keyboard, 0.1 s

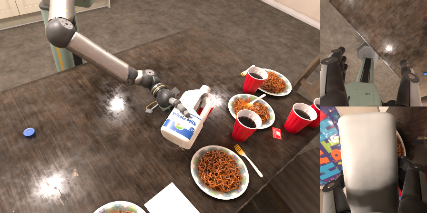R 161 663 550, 62 12 -77, 17 95 28, 84, tips 0 -57 145, 23 46 147, 0 45 147, -23 46 147. L 67 382 1193, 0 100 0, -13 0 -99, 126, tips 0 76 145, 23 -74 147, 0 -74 147, -23 -74 147. Camera 805, 7 73 67, 100 -10 0

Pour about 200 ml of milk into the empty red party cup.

R> x15
